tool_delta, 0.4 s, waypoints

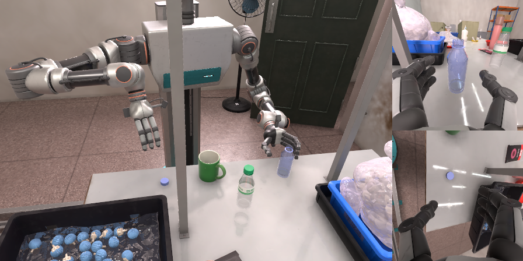R -167 557 743, 20 89 -40, 34 -45 -83, 80, tips 0 -49 145, 23 48 147, 0 48 147, -23 48 147. L 335 651 800, 6 2 -100, -100 4 -5, 89, tips 0 54 145, 23 -53 147, 0 -52 147, -23 -52 147. Base. Camera 1475, 0 57 83, 100 0 0

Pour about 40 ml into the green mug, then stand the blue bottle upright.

R500500500500500500501t500499500i500500500m500500500r500500500 L538498452500500500501t500500499i500500500m500500500r500500500 B500500500
